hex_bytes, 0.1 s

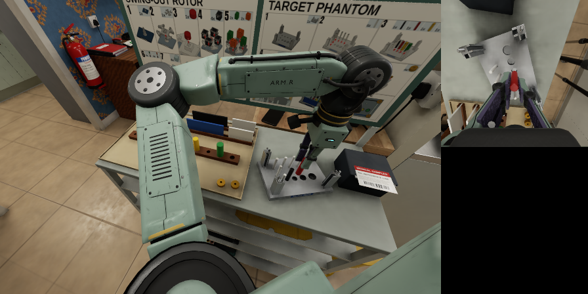R 239 373 296, 0 100 0, -18 -1 -98, 14. Base. Head -23 47. Camera 1347, 0 73 68, 100 0 0

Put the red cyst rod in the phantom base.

7FB7F982F800800800F00800800800800800
